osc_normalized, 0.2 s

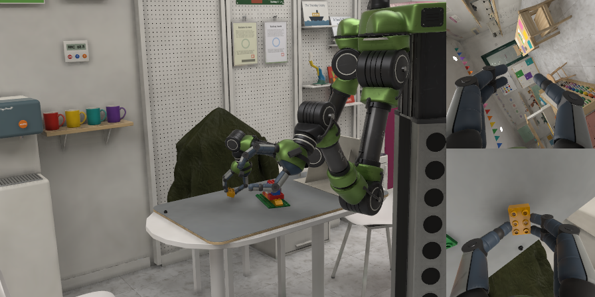R 552 -433 790, 41 -14 -90, 91 15 39, 26, tips 0 -22 144, 12 22 146, -12 22 146. L 491 550 1112, 91 28 -29, -39 38 -84, 43, tips 0 30 145, 12 -29 146, -12 -29 146. Base. Camera 512 1730 1422, 3 -98 -20, -100 -2 -4

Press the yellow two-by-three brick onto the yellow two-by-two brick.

[-0.046, -0.074, -0.010, 0.111, -0.114, -0.396, 0.81, 0.000, 0.000, 0.000, 0.000, 0.000, 0.000, 0.000, 0.000, 0.000, 0.000, 0.000, 0.000, 0.000, 0.000, 0.000, 0.32, 0.000, 0.000, 0.000, 0.000, 0.000, 0.000, 0.000, 0.000, 0.000, 0.000, 0.000, 0.000]
